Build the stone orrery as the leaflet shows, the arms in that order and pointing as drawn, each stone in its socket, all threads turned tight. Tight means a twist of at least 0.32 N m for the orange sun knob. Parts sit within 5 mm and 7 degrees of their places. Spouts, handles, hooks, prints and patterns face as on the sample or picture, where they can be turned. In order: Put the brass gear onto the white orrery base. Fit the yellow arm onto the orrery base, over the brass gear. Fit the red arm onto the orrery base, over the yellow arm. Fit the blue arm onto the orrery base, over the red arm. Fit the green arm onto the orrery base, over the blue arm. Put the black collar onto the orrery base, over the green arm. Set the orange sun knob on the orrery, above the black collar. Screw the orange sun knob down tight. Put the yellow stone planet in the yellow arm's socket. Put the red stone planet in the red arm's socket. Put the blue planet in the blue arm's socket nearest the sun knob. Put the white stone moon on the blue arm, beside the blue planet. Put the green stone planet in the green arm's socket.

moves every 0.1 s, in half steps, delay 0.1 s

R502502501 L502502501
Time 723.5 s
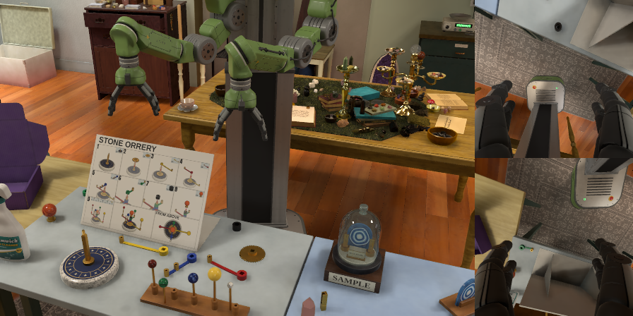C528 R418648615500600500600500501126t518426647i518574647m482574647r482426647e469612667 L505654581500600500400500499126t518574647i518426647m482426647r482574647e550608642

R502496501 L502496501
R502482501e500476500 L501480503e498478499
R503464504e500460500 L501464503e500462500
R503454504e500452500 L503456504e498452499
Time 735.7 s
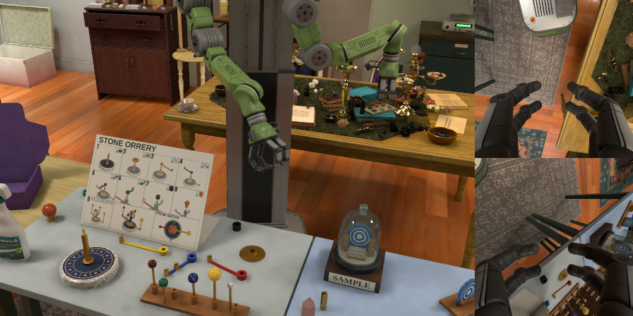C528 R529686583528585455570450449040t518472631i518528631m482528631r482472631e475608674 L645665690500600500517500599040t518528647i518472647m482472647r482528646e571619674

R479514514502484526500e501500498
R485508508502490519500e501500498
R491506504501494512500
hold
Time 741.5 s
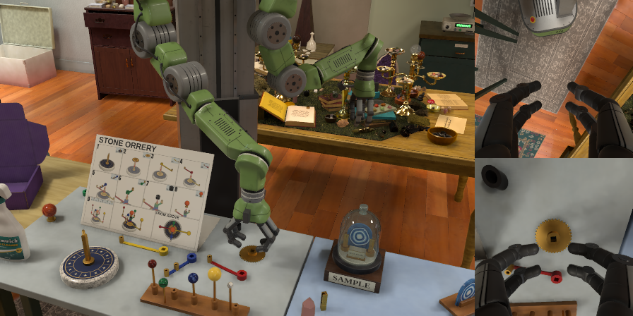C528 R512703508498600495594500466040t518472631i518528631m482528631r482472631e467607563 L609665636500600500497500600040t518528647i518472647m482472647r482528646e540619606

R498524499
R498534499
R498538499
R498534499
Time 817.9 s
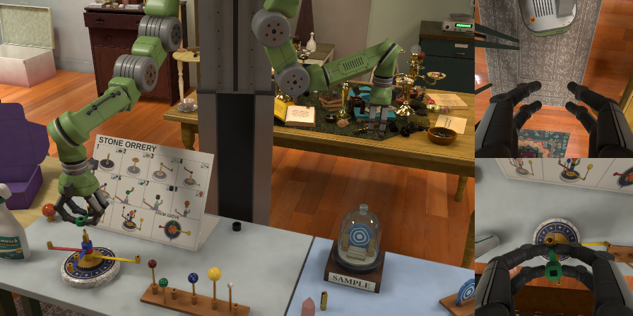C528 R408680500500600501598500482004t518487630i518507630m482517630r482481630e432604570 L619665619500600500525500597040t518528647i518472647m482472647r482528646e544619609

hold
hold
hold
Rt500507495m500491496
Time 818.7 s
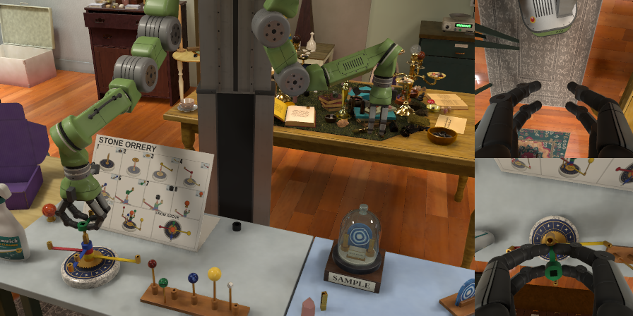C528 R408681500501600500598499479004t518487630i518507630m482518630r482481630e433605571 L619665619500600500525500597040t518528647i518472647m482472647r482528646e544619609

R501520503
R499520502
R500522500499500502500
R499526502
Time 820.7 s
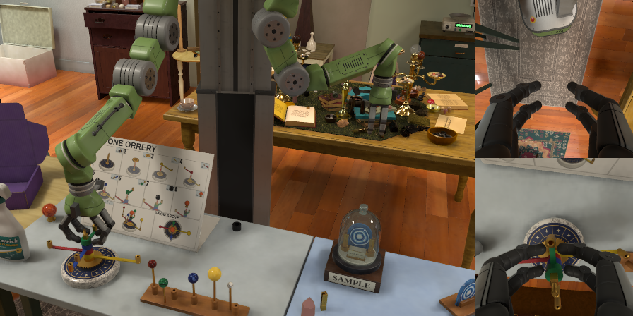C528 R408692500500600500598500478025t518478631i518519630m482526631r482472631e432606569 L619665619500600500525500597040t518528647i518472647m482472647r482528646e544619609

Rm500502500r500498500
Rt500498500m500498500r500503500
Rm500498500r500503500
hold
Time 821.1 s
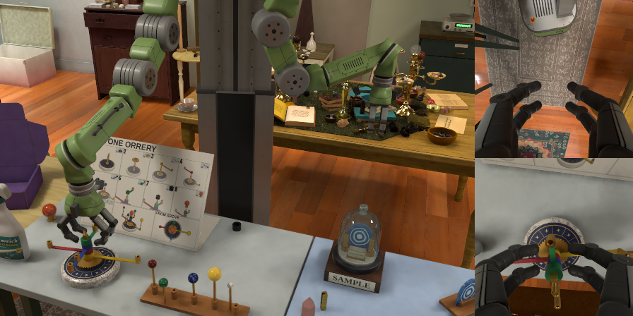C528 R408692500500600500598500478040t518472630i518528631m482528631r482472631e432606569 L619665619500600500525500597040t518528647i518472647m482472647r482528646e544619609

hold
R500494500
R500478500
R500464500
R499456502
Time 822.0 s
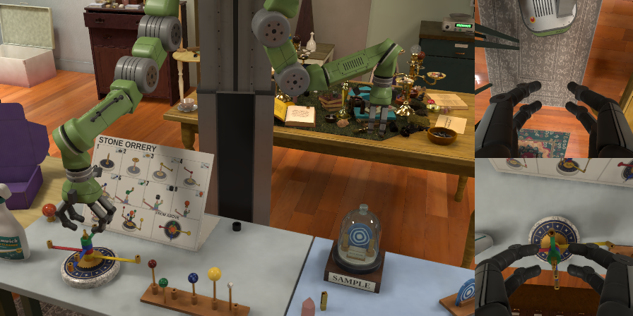C528 R408682500500600499598500478040t518472630i518528631m482528631r482472631e433605572 L619665619500600500525500597040t518528647i518472647m482472647r482528646e544619609

hold
Rt500499502i500502502m500502502r500498502
R499502502t500490510i500511510m500512510r500489510
Rt500474516i500528516m500528516r500472516
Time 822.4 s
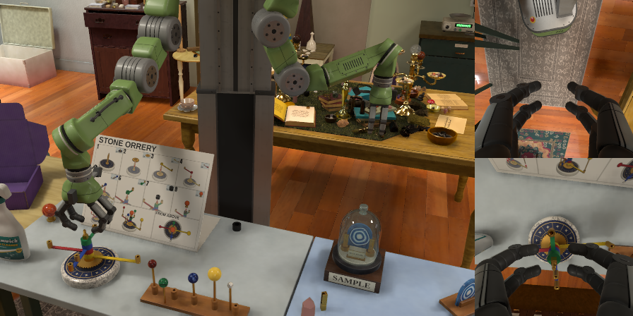C528 R408683500500600500598500478042t518471632i518529632m482529632r482471632e433605571 L619665619500600500525500597040t518528647i518472647m482472647r482528646e544619609

Rt500464514i500535514m500535514r500465514
Rt500469507i500530507m500530507r500470507
Rt500480500i500521500m500521500r500479500
Rt500489499
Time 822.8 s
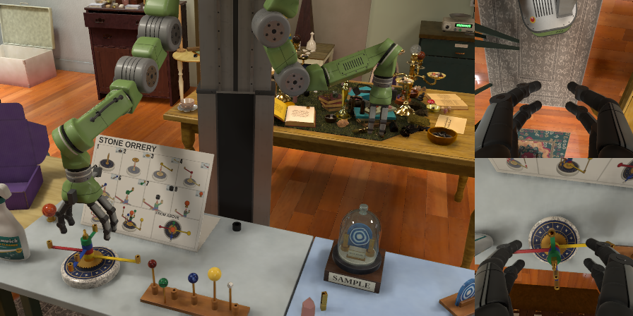C528 R408683500500600500598500478117t518434648i518567648m482567648r482433648e433605571 L619665619500600500525500597040t518528647i518472647m482472647r482528646e544619609

Rt500495499i500505499
hold
R503498499500502500500t500506500i500496500m500497500r500503500
R513478489495512504500t500513499i500490500m500491500r500509500
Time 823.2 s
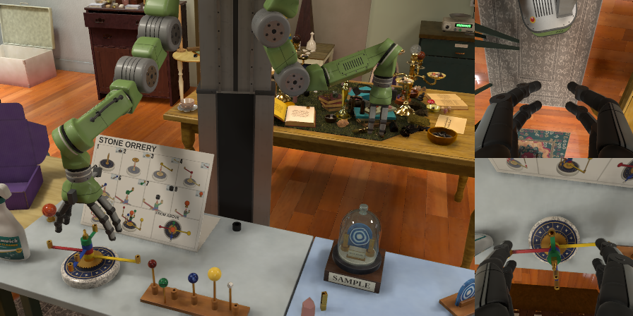C528 R408683500500600500597500478126t518427647i518574646m482574647r482426647e433605571 L619665619500600500525500597040t518528647i518472647m482472647r482528646e544619609

R529458479491524509500i500487500m500488500r500512500
R560458479491528509500t500509500i500488500m500489500r500511500
R590470483492524507500t500506500i500488500m500489500r500511500
R607486488493518505500i500488500m500489500r500511500e546508515
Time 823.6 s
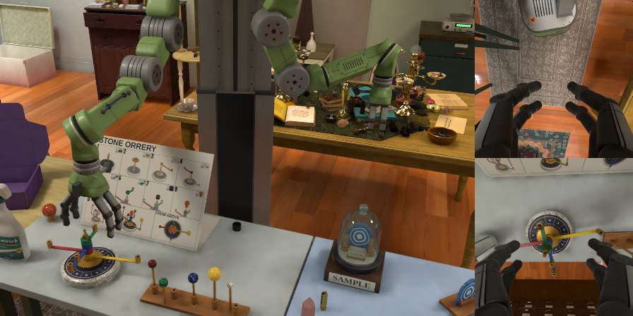C528 R417675495494600495592504462103t518440647i518559647m482561647r482439647e440605574 L619664619500600500525500597040t518528647i518472647m482472647r482528646e544619609

R611500494495514502500t500504500i500488500m500489500r500511500e543510513
R612510501496510500500t500505500i500488500m500489500r500511500e541506512
R610516505498506499500t500507500i500488500m500489500r500511500e540504509
R608518509498504499500t500509500i500488500m500489500r500512500
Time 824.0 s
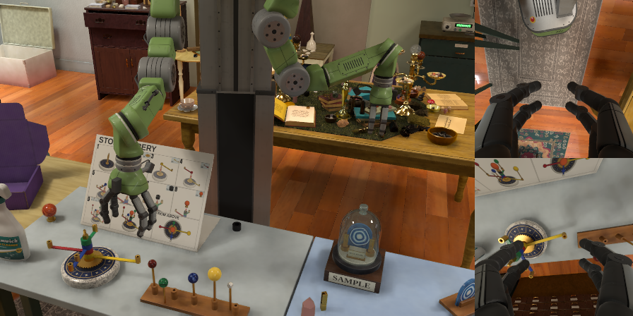C528 R442675494491599491588504453083t518446647i518545647m482548647r482453647e449607576 L619665619500600500525500597040t518528647i518472647m482472647r482528646e544619609

R609520511498504499500t500509500i500488500m500488500r500512500
R610522514498504499500t500509500i500488500m500488500r500512500
R608524518498504499500t500509500i500495500m500488500r500511500
R607526519497504496500t500510500i500495500m500495500r500505500
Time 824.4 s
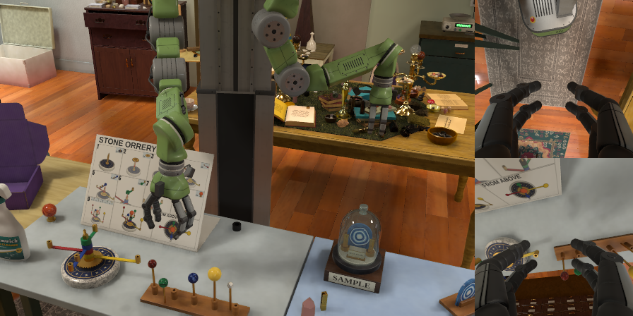C528 R466679496490599491586504450058t518458647i518531647m482534647r482466647e458607577 L619665619500600500525500597040t518528647i518472647m482472647r482528646e544620609

R604526525497504496500t500512500m500495500r500504500
R602528530499504497500t500501499m500497499r500503499
R600530538499504497500t500504499i500490498m500489498r500511498
R591530549499506497500t500504500i500499500m500499500r500501500
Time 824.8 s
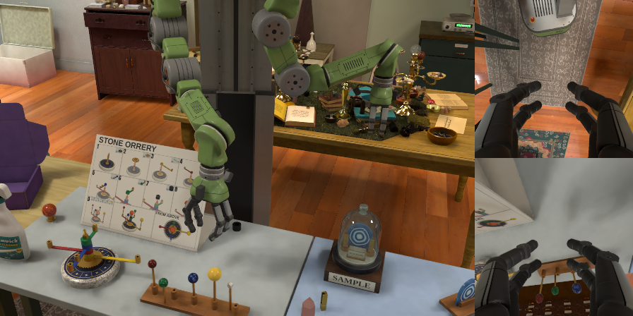C528 R489685502490599490585503447046t518467646i518528647m482528647r482472646e466607578 L619665619500600500525500597040t518528647i518472647m482472647r482528646e544620609

R580530564499508497500t500505500i500495499m500496499r500504499
R556530583499508497500t500510498i500490497m500491497r500510497
R530530599499508497500t500502500i500503500m500503500r500497500
R501526602499510497500i500506501
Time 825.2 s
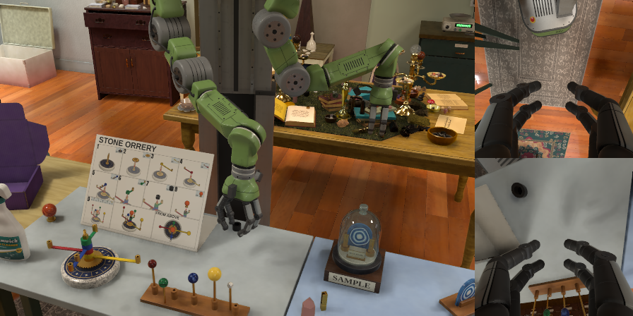C528 R504691517490599490582502442029t518475645i518520645m482520645r482480645e468611588 L619665619500600500525500597040t518528647i518472647m482472647r482528646e544620609

R482522596499510497500m500508502
R472522580499508497500r500496501
R472522558501506498500
R483516529
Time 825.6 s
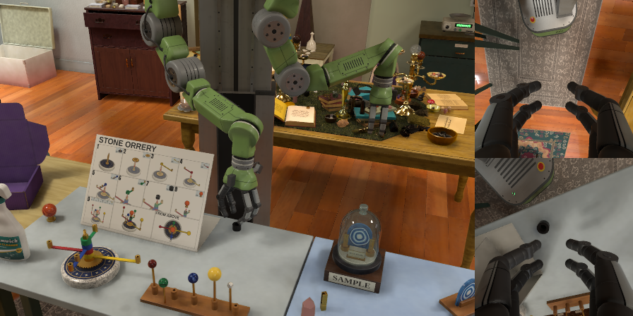C528 R501696536491599489577500437039t518473646i518527646m482527646r482473646e460615602 L619665620500600500525500597040t518528647i518472647m482472647r482528646e544620609

R494508508500502500500
hold
hold
hold
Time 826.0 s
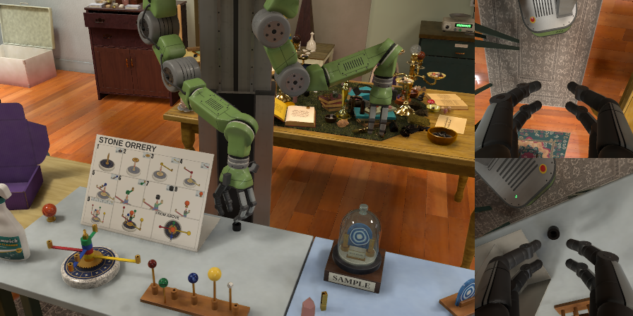C528 R500697538491599489577500436039t518473646i518528646m482527646r482472646e459615603 L619665619500600500525500597040t518528647i518472647m482472647r482528646e544620609

hold
hold
R497502501
R497502501
hold
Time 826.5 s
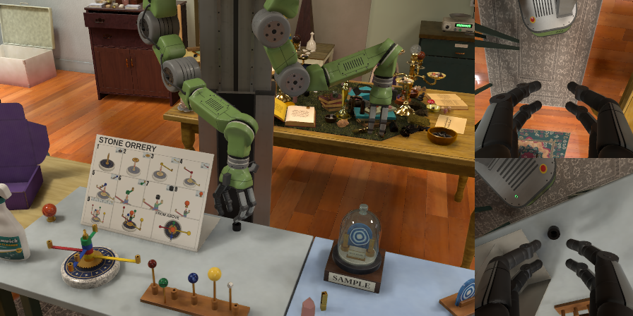C528 R500697538491599489577500436039t518473646i518528646m482527646r482472646e459615603 L619665619500600500525500597040t518528647i518472647m482472647r482528646e544620609

hold
R497520501
R497538501
R500542500
R500540500
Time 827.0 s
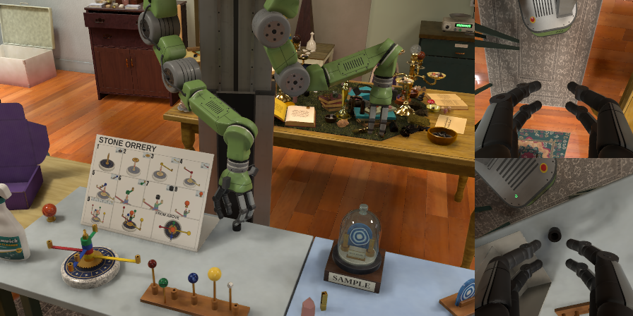C528 R499702538491599489577500436039t518473646i518528646m482527646r482472646e460616602 L619665619500600500525500597040t518528647i518472647m482472647r482528646e544620609

R500534500500500500500
R499528502
R499516502
hold
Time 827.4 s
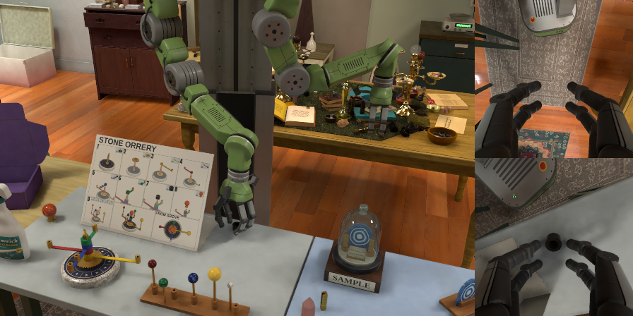C528 R499708539491599490577501436039t518473646i518528646m482527646r482472646e461617601 L619665619500600500525500597040t518528647i518472647m482472647r482528646e544620609

hold
hold
Rt500505500i500495500m500495500r500505500
Rt500510500i500489500m500489500r500511500
Rt500502500i500497500m500497500r500503500
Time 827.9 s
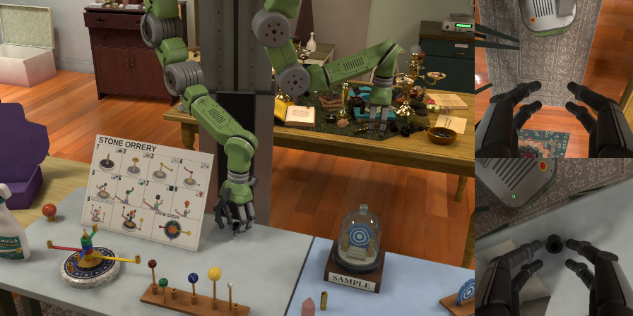C528 R500708538491599490577500436031t518477646i518524646m482523646r482476647e461617601 L619665619500600500525500597040t518528647i518472647m482472647r482528646e544620609

Rt500505499i500491498m500491498r500509498
Rt500503500i500497500m500497500r500503500
Ri500496500m500496500r500504500
Rt500499500i500499500m500501500r500499500
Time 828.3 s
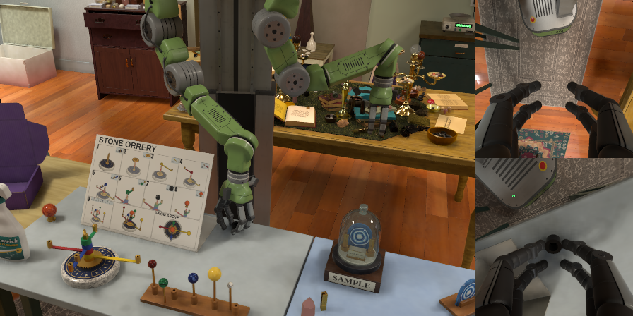C528 R500708538491599490577500436023t518481647i518520647m482517646r482482646e461617601 L619665619500600500525500597040t518528647i518472647m482472647r482528646e544620609

Rt500503498i500493497m500496498r500504498
Rt500506497i500489495m500491496r500509496
Rt500508497i500489496m500490496r500510496
R498494499t500509498i500489497m500492498r500508498
R498478499
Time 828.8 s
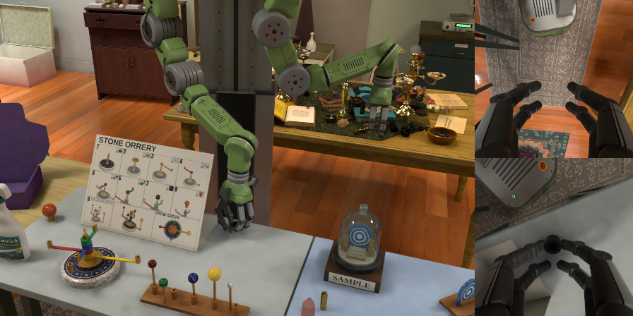C528 R499708538491599490577500436021t518481646i518517645m482509642r482490642e461617601 L619665619500600500525500597040t518528647i518472647m482472647r482528646e544620609

R504466488500504500500i500489497
R512464468500508500500i500488496m500498500r500502500
R518466439500514500500
R515470415502518501500
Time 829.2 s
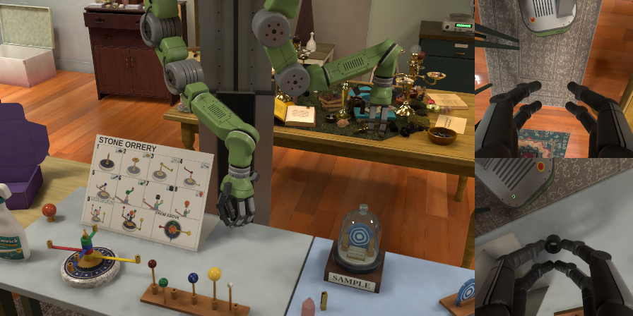C528 R501701533491599490574500432021t518481646i518518646m482507643r482493643e464614596 L619665620500600500525500597040t518528647i518472647m482472647r482528646e544620609

R500470403502520501500
R476468407500520500500
R446468421497520501500
R423466440497520501500
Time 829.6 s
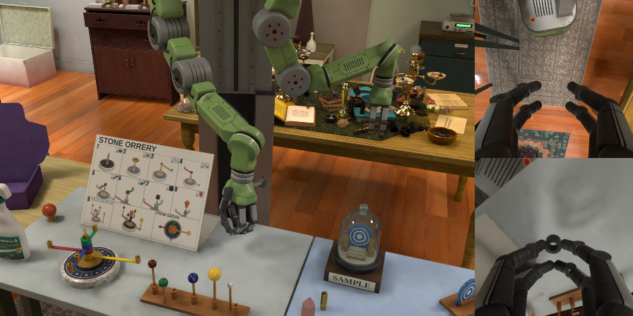C528 R499694513489599492563501422021t518481646i518518646m482507643r482493643e468608581 L619665619500600500525500597040t518528647i518472647m482472647r482528646e544620609

R408468455498518499500e468500488 Le502496501
R402470467498516499500
R398472475499516502500
R397472478499516502500
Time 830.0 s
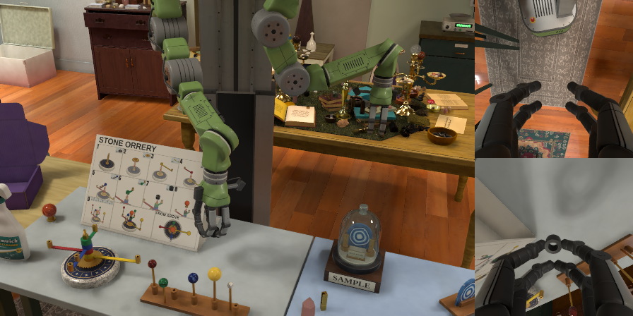C528 R479687504489599493552500414021t518481646i518518646m482507643r482493643e461608579 L619665619500600500525500597040t518528647i518472647m482472647r482528646e544619609

R396476483500514500500
R397478485500514500500
R395476489499514502500
R393478490499514502500
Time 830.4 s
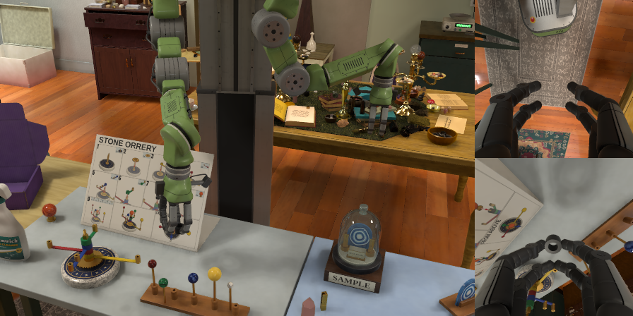C528 R456681500488599494542500409021t518481646i518518646m482507643r482493643e453607579 L619665619500600500525500597040t518528647i518472647m482472647r482528646e544619609

R393478490499512502500
R395480491500514500500
R395480491500514500500
R395482491499514502500
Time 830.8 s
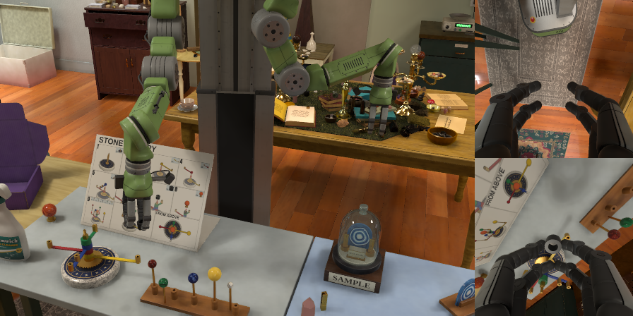C528 R433676497488599495532499405021t518481646i518518646m482507643r482493643e445605576 L619665619500600500525500597040t518528647i518472647m482472647r482528646e544619609

R395486491499514502500
R399488491501514503500
R412496493502512501500
R429506493500512500500
